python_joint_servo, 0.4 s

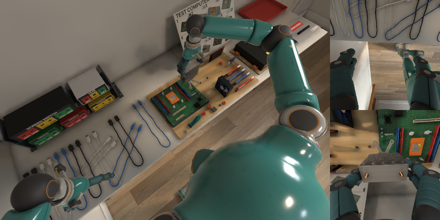R joints 99 66 -64 93 95 -96 -40, 533 -230 157, -1 0 -100, -1 100 0, 84, tips 0 -53 145, 12 48 147, -12 48 147. L joints 53 137 -31 131 -53 71 -65, 303 384 218, 0 0 -100, 0 -100 0, 126, tips 0 75 145, 12 -74 147, -12 -74 147. Torso joints 427. Base. Camera 153 154 795, 38 -21 -90, -58 -81 -5
right.servo_j([1.734, 1.159, -1.125, 1.631, 1.660, -1.676, -0.705])
right.gripper.move(0.084)
right.move_thumb(0.000, -0.053, 0.145)
right.move_index(0.012, 0.048, 0.147)
right.move_middle(-0.012, 0.048, 0.147)
left.servo_j([0.932, 2.386, -0.546, 2.289, -0.920, 1.246, -1.137])
left.gripper.move(0.126)
left.move_thumb(0.000, 0.075, 0.145)
left.move_index(0.012, -0.074, 0.147)
left.move_middle(-0.012, -0.074, 0.147)
torso.move(0.427)
base.move(0.000, 0.000, 0.000)

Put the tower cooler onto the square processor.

right.servo_j([1.812, 0.941, -1.130, 1.660, 1.649, -1.705, -0.450])
right.gripper.move(0.069)
right.move_thumb(0.000, -0.022, 0.142)
right.move_index(0.012, 0.024, 0.145)
right.move_middle(-0.012, 0.023, 0.144)
left.servo_j([0.930, 2.384, -0.547, 2.290, -0.923, 1.243, -1.136])
